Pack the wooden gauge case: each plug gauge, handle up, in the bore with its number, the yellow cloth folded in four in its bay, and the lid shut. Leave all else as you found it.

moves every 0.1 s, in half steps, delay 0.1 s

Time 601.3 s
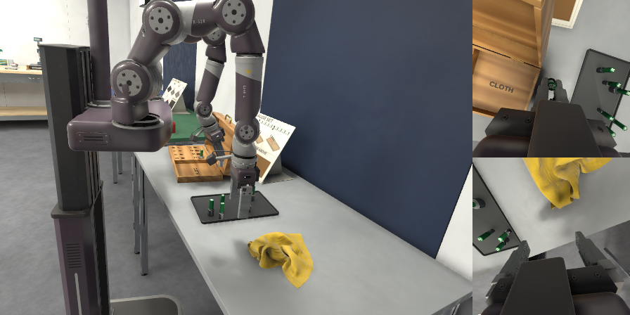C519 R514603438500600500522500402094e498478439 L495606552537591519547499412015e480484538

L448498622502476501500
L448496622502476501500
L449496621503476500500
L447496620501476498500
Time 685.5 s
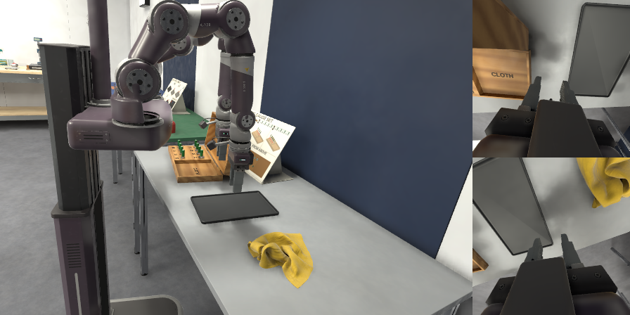C519 R511604471500600500522500402040e495479464 L496603539500600500522500402040e487477538

B501497498
B506490493
B512479486
B519468478
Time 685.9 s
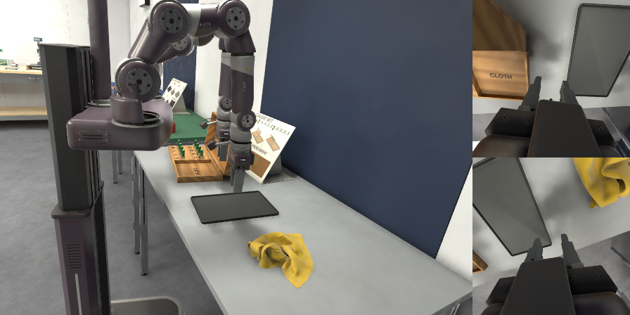C519 R512603468501600500521499402040e496479462 L498603537500600500521499402040e489477536

B524458471
B528450467
B530445464
B531443462
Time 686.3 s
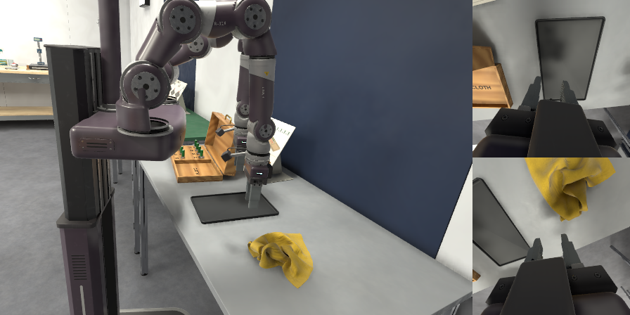C519 R526604443500600500512500401040e507479441 L517604512500600500512500401040e505477516

B530444461
B529447463
B526452467
B523459472
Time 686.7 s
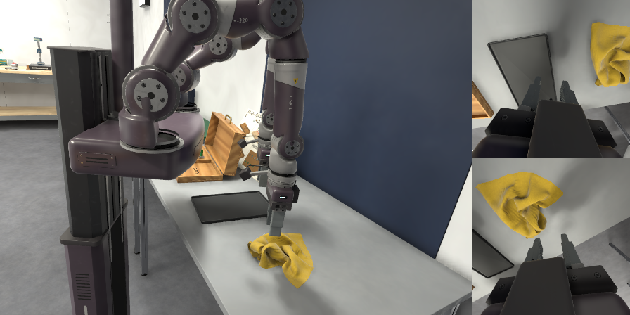C519 R537604410500600500501500400040e518479411 L537603480500600500501500400040e525477486

B518469479
R495496507 B512479486
B505490494
hold
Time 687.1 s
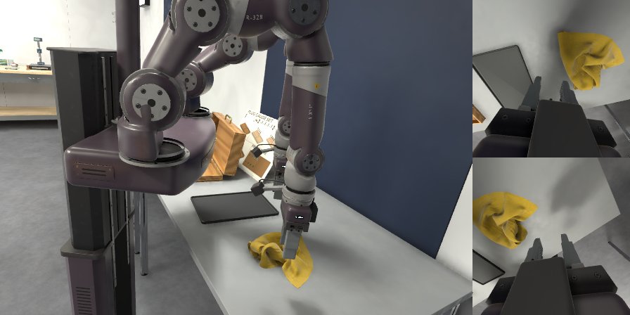C519 R542604393500600501496501400040e524479393 L545604463500600500496500400040e536477466

hold
hold
hold
hold
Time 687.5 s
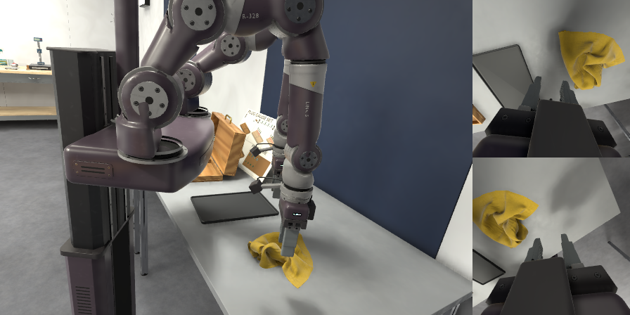C519 R541603394500600500496500400040e524479392 L545603464500600500496500400040e536477466

hold
hold
hold
hold
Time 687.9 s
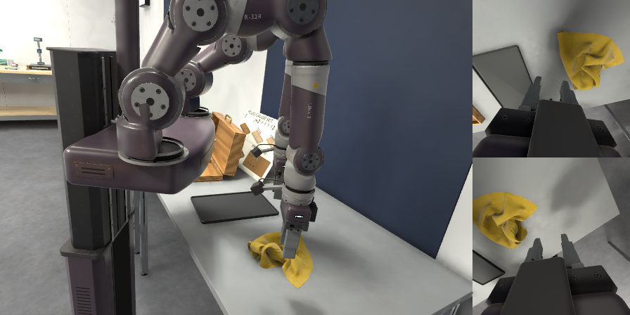C519 R541604394500600500496500400040e524479392 L545603463500600500496500400040e536477465

hold
R507504505500488500500 L505502498500512500500
R514510509500474500497 L514506497500528500497
R522516516500460500500 L522510493500542500500
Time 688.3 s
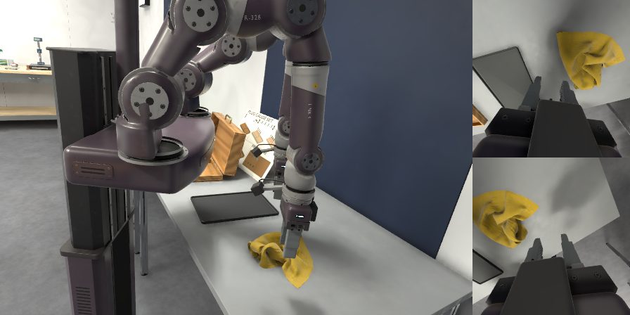C519 R542604394500600500502500400039e524479392 L546604463500600500490500401040e536477465

R526518522500450500500 L528512493500552500500
R530520524501444498500 L530514494500558500500
R532520524501442498500 L531514492498560499500
R532522524500442500500 L529514491498560499500
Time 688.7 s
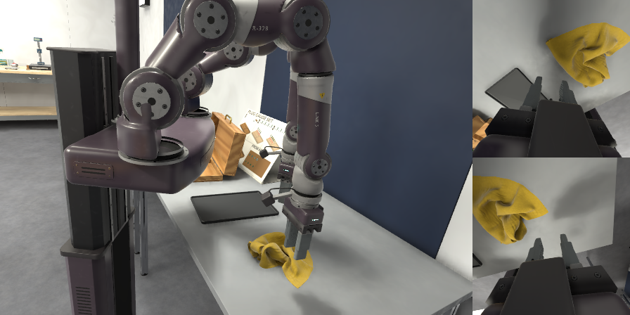C519 R548609399500600500538500407037e528484395 L552607462499600500453500412037e538481465

R528528523502446501497 L531514492499560497500
R523546519503454499500 L531514492501560498500
R517564512501466498500 L531514492500560500497
R508564507500480500500 L531514492500560500500
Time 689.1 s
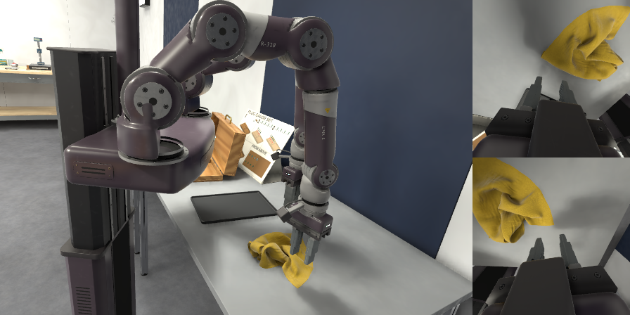C519 R554617403500600500569500427034e532492398 L559610460500600500420500441037e540485464

R503550503 L529518491500558500500
R498526499501500498500 L524538492501550498500
R496508499 L517558495499538497500
L510562497498522499500
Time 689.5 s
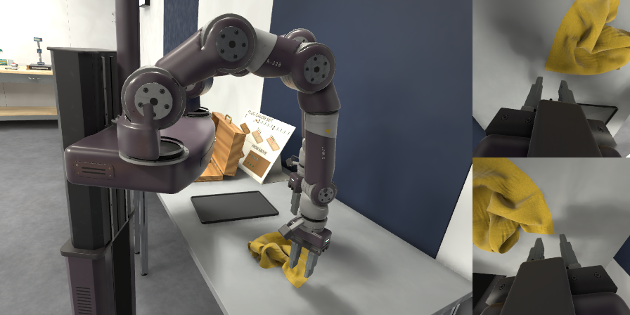C519 R555626404500600500573500431034e535502400 L565617459500600500403500476034e543491463

L503552499
L497530501501502498500
L497508501501500498500
L498498499
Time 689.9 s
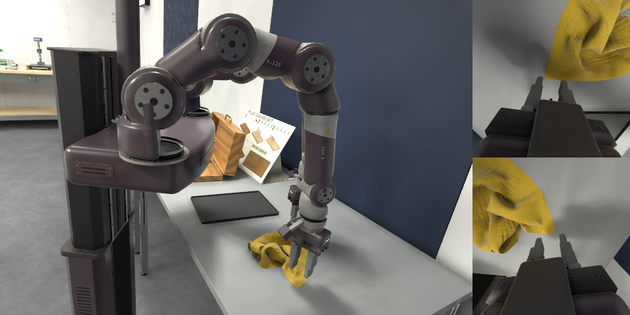C519 R555626404500600500572500431034e535502400 L566626459500600500401500483034e546502463

hold
hold
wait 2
R499502502502506501500 L498500499499502502500
R502506505503516503500 L499506497499508504500
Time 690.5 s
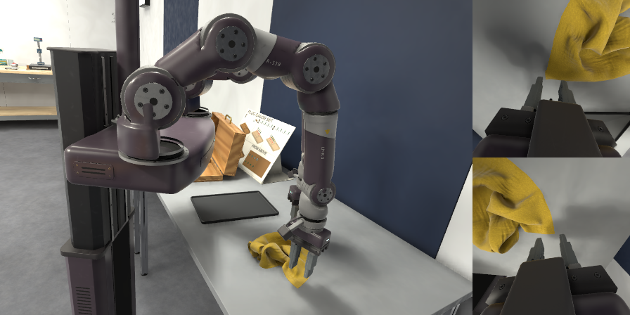C519 R555626404500600500572500431034e535502400 L566626458500600500402500483034e546502462

R504518508503518503500 L501518498500510506500
R504532508503514503500 L499532497501508504500
R502538505504508501500 L499536497499506502500
R499536502502504501500 L498536499
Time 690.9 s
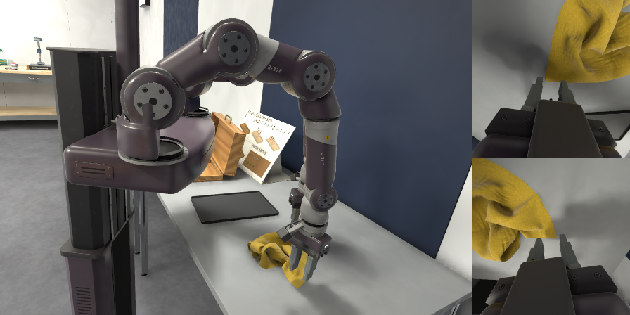C519 R556630405498600502565503424034e536507400 L566630458496600500401496488034e547506462

R498526499 L497526501
L496514501
L498506499
R497500501 L498504499
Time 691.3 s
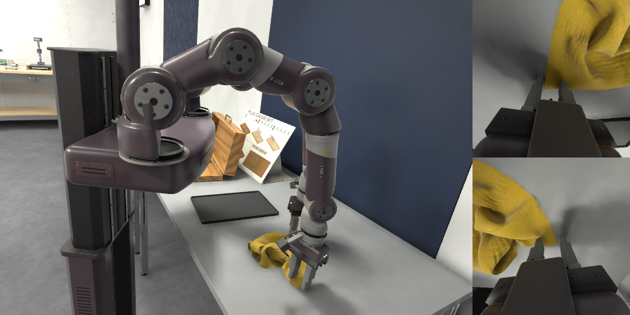C519 R556636405497600503563504423034e537512399 L566636458496600500401496490034e548512462

R497504501 L497504501
R500504500 L497504501
R500504500
R498504499
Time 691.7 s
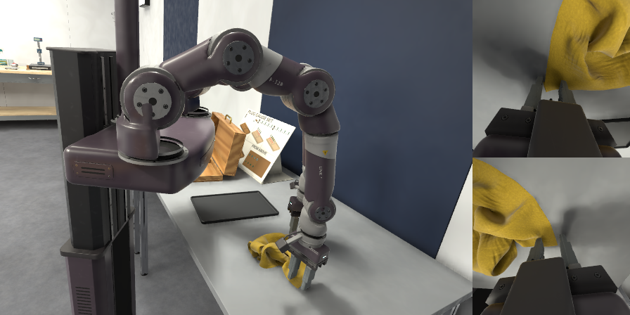C519 R556637405497600503563504423034e537513399 L566636458496600500401496490034e548513462

R497504501
R497504501 L496504501
R497504501
R498504499 L498500499
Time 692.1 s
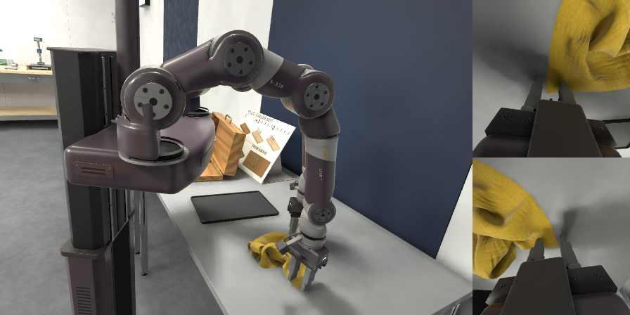C519 R556638406497600503563504423034e537514400 L566637458496600500401496490034e548513462

hold
L500500500
L500500500
hold
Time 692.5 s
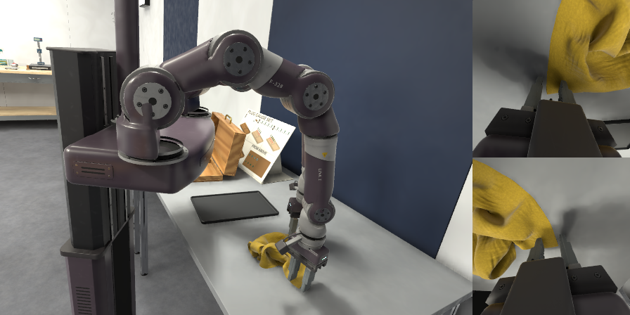C519 R556638406498600503563504423033e537514400 L566638458496600500401496490034e548514462

hold
R498504499500500500500
L498502499
L498504499
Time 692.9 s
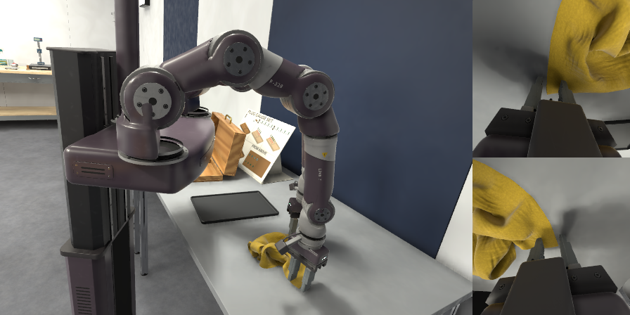C519 R556638406498600503563503423033e537514400 L566638458496600500401496490034e548514462

L498504499
R498504499500500500500 L498506499
hold
hold
hold
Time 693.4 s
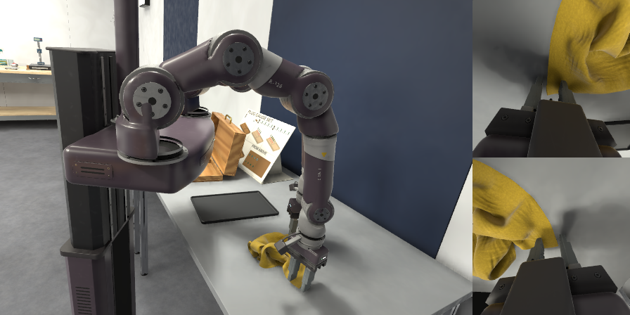C519 R556638406499600503563503423033e537514400 L566638458496600500401496490034e548514462

R495502502499500502489 L497504501500500500488
R492502505499500502478 L499504502500500500477
R490502509500500500500 L499504504
R490504509500500500494 L499506504500500500494
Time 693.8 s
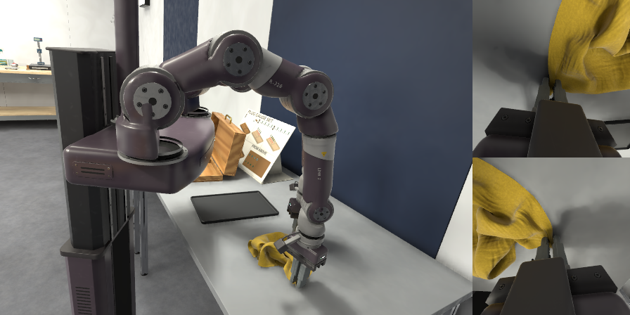C519 R556638406498600503563503422011e537514400 L566638458496600500401496490012e548514462

R488504509500500500494 L496506505500500500494
R488504509
L496506505
hold
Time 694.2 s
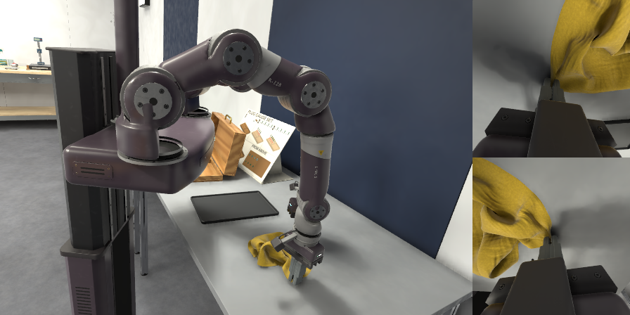C519 R554638408498600503563503422003e537514402 L566638458496600500401496490006e548514463

R496502501 L497504503500500500490
R497498501 L496500501
R498490499496500499500 L497492501499500496500
R499482497495500496500 L499484502501500492500
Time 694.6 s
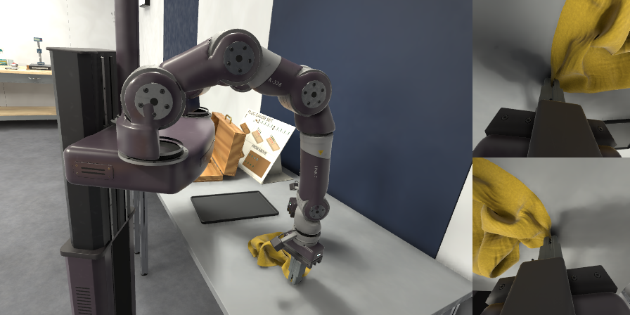C519 R554638408498600502563503422003e537514402 L566638459496600500401496490005e548514463

R498484499 L498486499501500492500
hold
L496498499
hold
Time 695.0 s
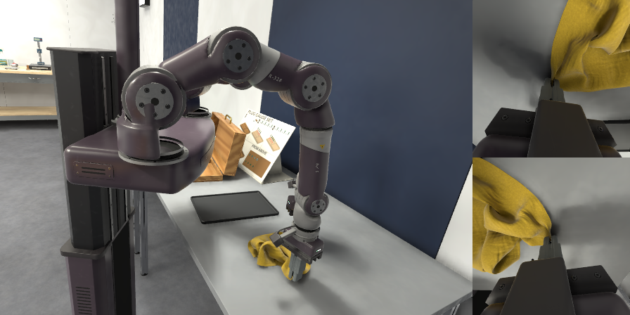C519 R554636408500600500563500422003e536511403 L566636459500600500401500490005e548511462

R500496500 L500496500
R500476500498498499500 L500476500
R500452500498496499500 L500450500
R504426499500492500500 L503424499
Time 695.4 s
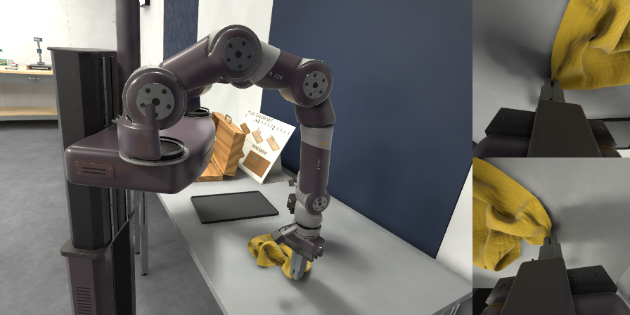C519 R555632408500600500564500423003e536509403 L567633459500600500401500490005e548509463

R511410498500488500500 L506408500500502500500
R523400496500482500500 L515398501500504500500
R528396493500476500500 L521396501501504503500
R535396491500470500500 L525396501501506503500
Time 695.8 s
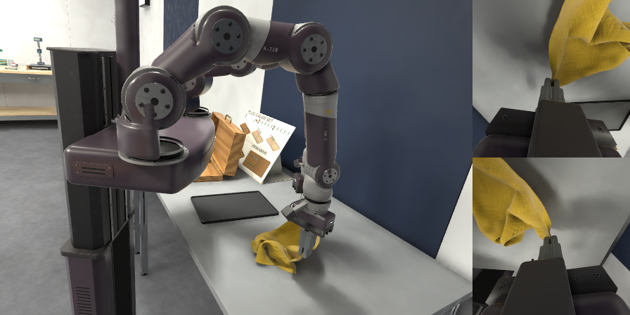C519 R558613408501600500572500430003e533494402 L569613459501600500400501491005e544493464

R538398490499466502500 L527396501500506500500
R544398490499464502500 L529398502500508500500
R546400489500462500500 L531400503500508500500
R552402487500458500500 L535402502500508500500
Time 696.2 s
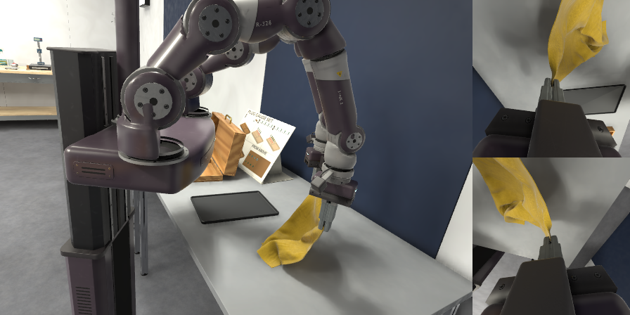C519 R567592406500600500586500450003e527479398 L575592459500600500400500496005e537478466

R553404488500454500500 L539404504500508500500
R556412486499454502500 L537412503500508500500
R552424487499458502500 L535424504500508500500
R542442490500466500500 L529440502500508500500
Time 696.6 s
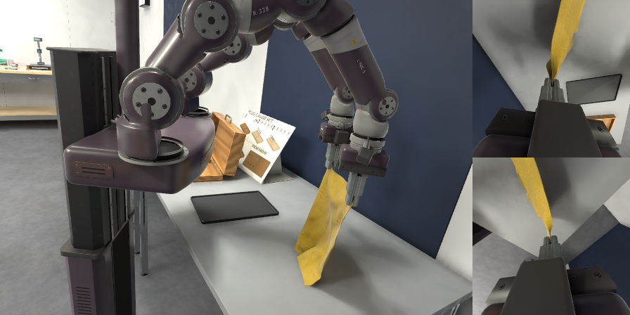C519 R578573403500600500598500480003e525472395 L583573460501600500400501502005e532469468

R528460493500476500500 L519460501
R514478497500486500500 L508478501
R503490499 L500492500500502500500
hold
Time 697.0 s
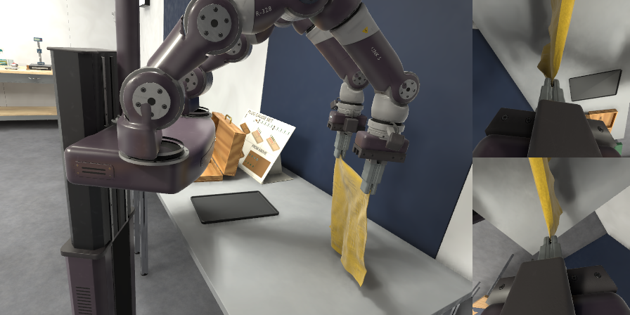C519 R583566401500600500600500495003e525471393 L587566460500600500400500505005e530468469

hold
hold
hold
hold
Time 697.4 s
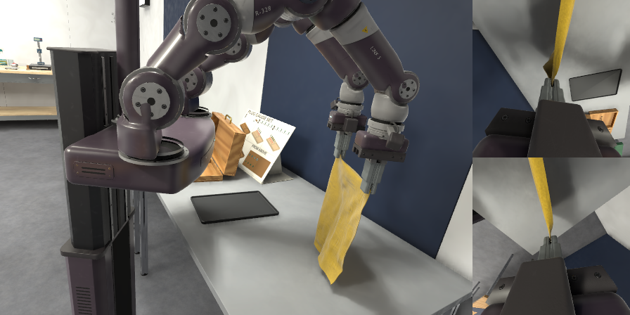C519 R583566401500600500600500495003e525471393 L586566460500600500400500505005e530468469

L497498501
hold
hold
R498498499
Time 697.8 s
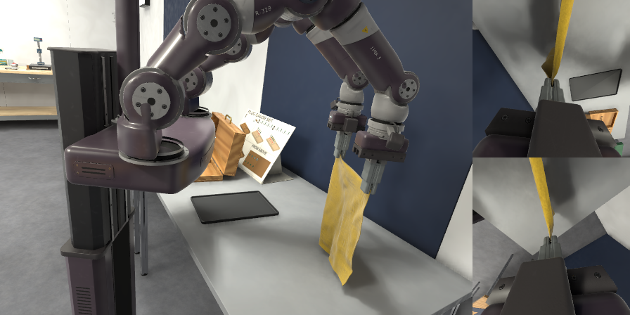C519 R583566401500600500600500495003e525471393 L586566460500600500400500505005e530468469

L498498499
hold
hold
hold
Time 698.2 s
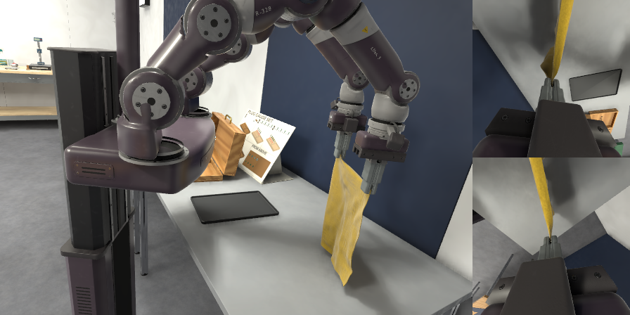C519 R583566401500600500600500495003e525471393 L587566460500600500400500505005e530468469

hold
hold
hold
hold
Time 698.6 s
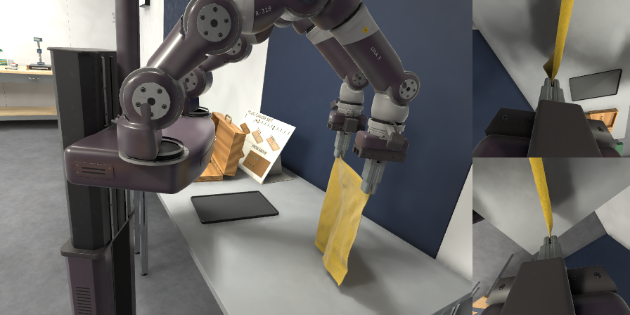C519 R583566401500600500600500495003e525471393 L587566460500600500400500505005e530468469

hold
hold
hold
hold
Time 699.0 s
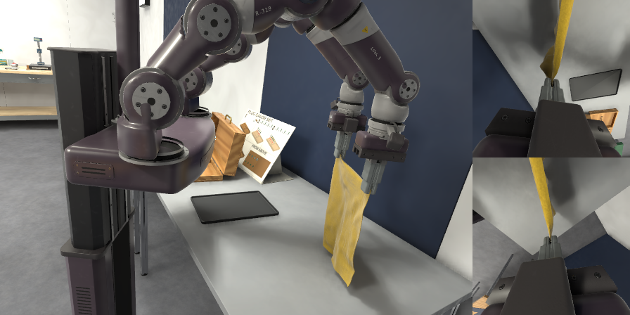C519 R583566401500600500600500495003e525471393 L587566460500600500400500505005e530468469

hold
hold
hold
hold
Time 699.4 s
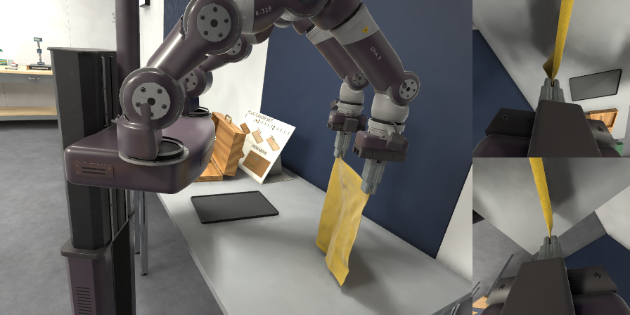C519 R583566401500600500600500495003e525471393 L587566460500600500400500505005e530468469

hold
hold
hold
hold
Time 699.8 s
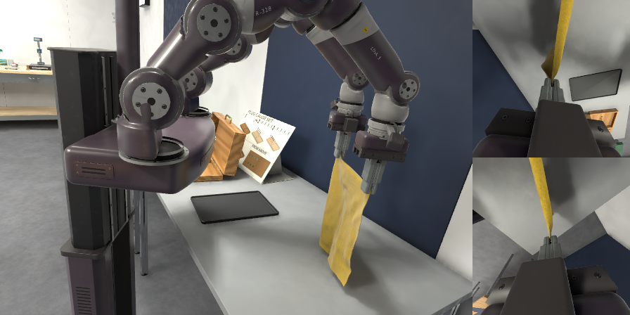C519 R583566401500600500600500495003e525471393 L587566460500600500400500505005e530468469

hold
hold
hold
hold
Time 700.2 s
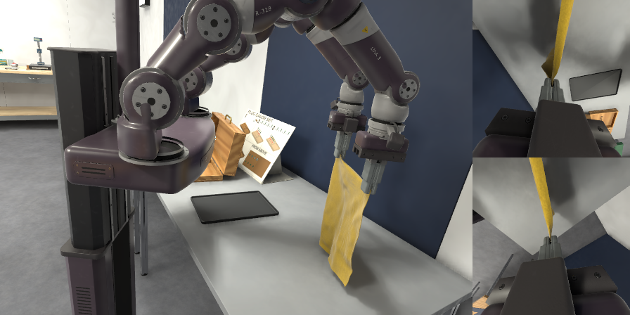C519 R583566401500600500600500495003e525471393 L587566460500600500400500505005e530468469

hold
hold
hold
hold
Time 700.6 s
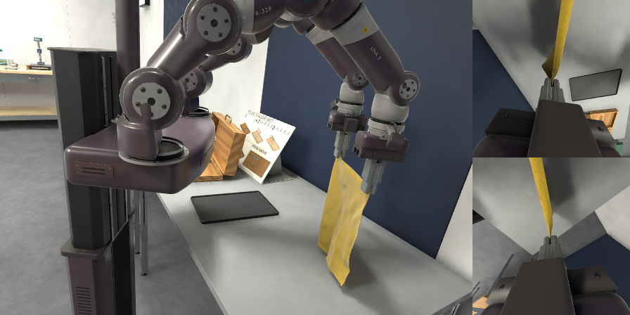C519 R583566401500600500600500495003e525471393 L587566460500600500400500505005e530468469

hold
hold
hold
hold
R468518501 L470518502
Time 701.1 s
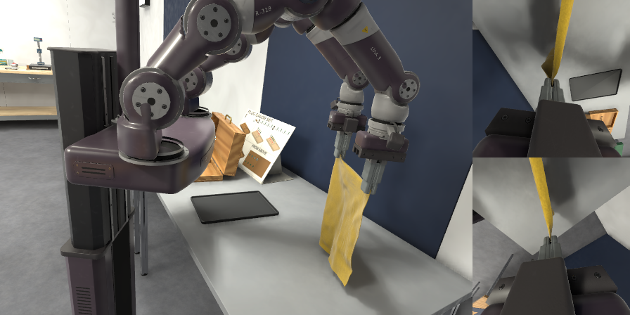C519 R583566401500600500600500495003e525471393 L587566460500600500400500505005e530468469

R437540503 L437538503
R404558506 L403558503
R387570506 L386570503
R389582507 L388582504
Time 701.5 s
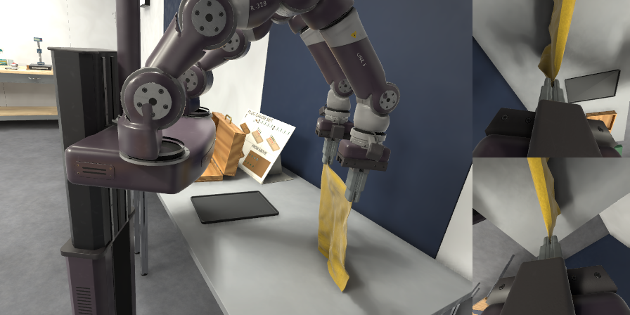C519 R573574402500600500600500495003e522468394 L576573461500600500400500505005e528465469

R404588506 L405588504
R420594503 L420594505
R429596502 L428596504
R431598503 L431598503
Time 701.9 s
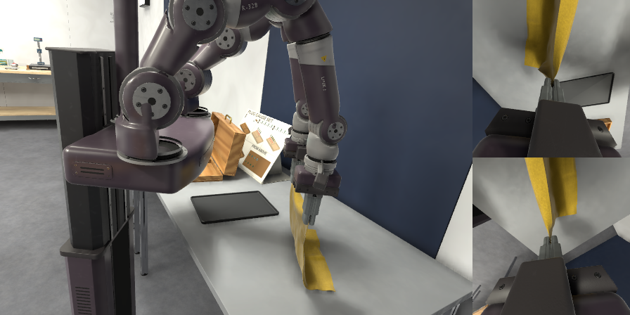C519 R552592403500600500600500495003e521473397 L555592462500600500400500505005e530470467

R431596503e513538511 L433596503e546578478
R435588502e521572518 L437588505e541582481
R446582502e532572522 L446580502e534582483
R452578502e534572523 L452578502e525584484
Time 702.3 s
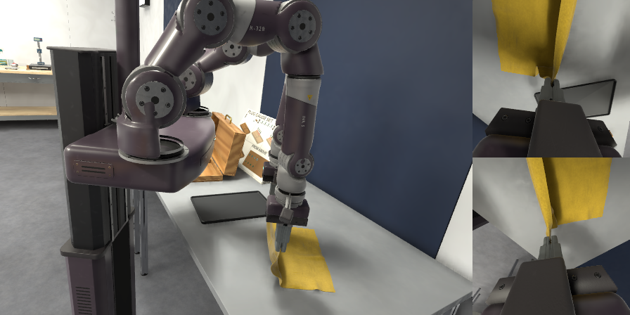C519 R538613404500600500600500495003e526487401 L541613462500600500400500505005e540486463

R459574502e525572520 L459574502e523582485
R461566501 L463566502
R468552501501500498514 L470552502500500500512
R483528500 L482528502
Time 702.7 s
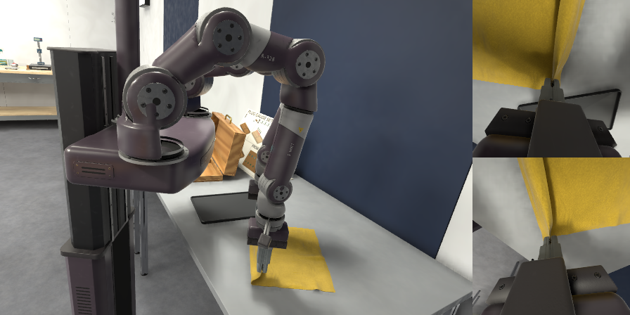C519 R530629405500600500600500495003e532502405 L533629463500600500400500505005e544503460

R496506501500500500521 L496506501501500498524
R503496499 L503496499
R504490499 L503490499
R504468499 L504468499
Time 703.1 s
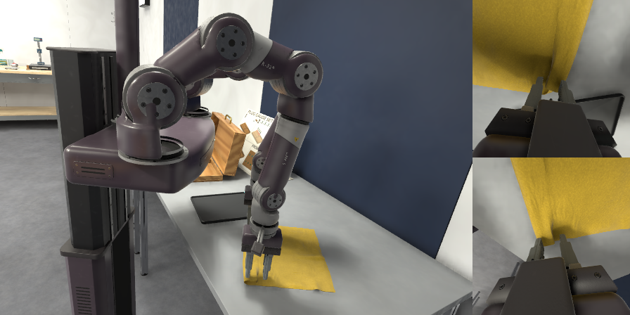C519 R528633405500600500600500495034e532506406 L531633463500600500400500505033e545507459

R509446499 L508444501
R535440498 L535440504
R563450495 L565450509
R589474494500500500500 L591472512
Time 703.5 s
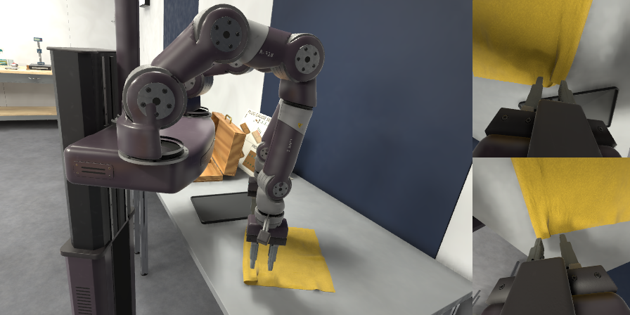C519 R531624404500600500600500495034e531497404 L534624463501600500400501505033e543497461

R603496493 L603494514
R605506491 L608506514
R601506492 L603506514
R584502492 L585504512
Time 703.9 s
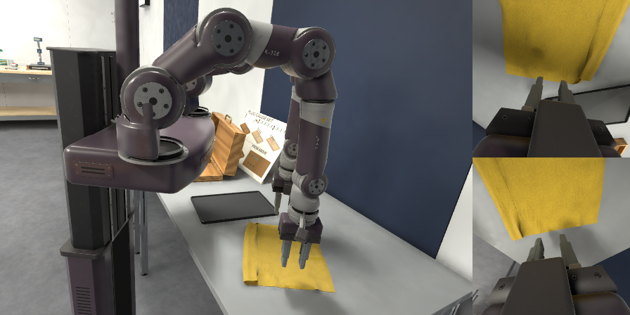C519 R552621403500600500600500495034e535496399 L555621466500600500400500505033e544495467

R562500495 L560502509
R531500496 L532500505
R509500499
hold
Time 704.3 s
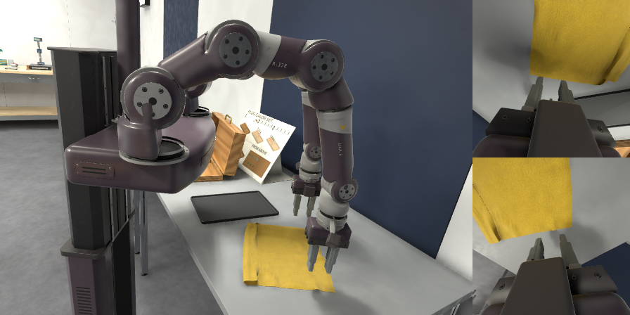C519 R566622401499600500600501495034e538501397 L570622468500600500400500505033e546498470

hold
L498498499500500500500
hold
hold
